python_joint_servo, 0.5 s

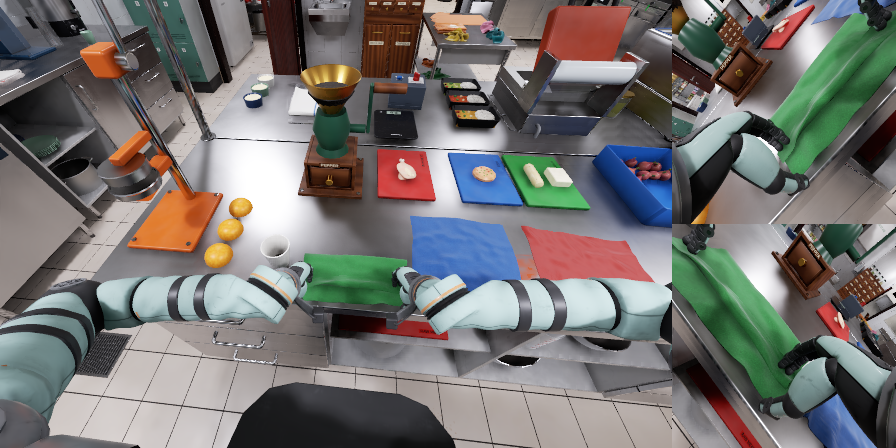R joints 56 51 -82 130 46 -93 115, 373 -107 876, 0 0 -100, 98 19 0, 44, tips 13 11 105, 18 68 105, 3 68 105. L joints 40 46 -65 131 48 -107 113, 364 109 876, -1 -1 -100, -100 8 0, 44, tips 13 -11 105, 17 -68 105, 3 -68 106. Torso joints 298. Base. Head 6 46. Camera 109 8 1423, 64 7 -77, 10 -100 -1
right.servo_j([0.971, 0.896, -1.423, 2.263, 0.810, -1.617, 2.015])
right.gripper.move(0.044)
right.move_thumb(0.013, 0.011, 0.105)
right.move_index(0.018, 0.068, 0.105)
right.move_middle(0.003, 0.068, 0.105)
left.servo_j([0.691, 0.795, -1.142, 2.280, 0.837, -1.861, 1.968])
left.gripper.move(0.044)
left.move_thumb(0.013, -0.011, 0.105)
left.move_index(0.017, -0.068, 0.105)
left.move_middle(0.003, -0.068, 0.106)
torso.move(0.298)
base.move(0.000, 0.000, 0.000)
head.move(0.098, 0.799)

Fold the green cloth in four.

right.servo_j([0.966, 0.897, -1.424, 2.271, 0.808, -1.625, 2.019])
right.move_index(0.017, 0.068, 0.105)
left.servo_j([0.687, 0.793, -1.142, 2.287, 0.838, -1.871, 1.975])
left.move_index(0.017, -0.067, 0.105)
left.move_middle(0.003, -0.067, 0.105)
head.move(0.100, 0.799)
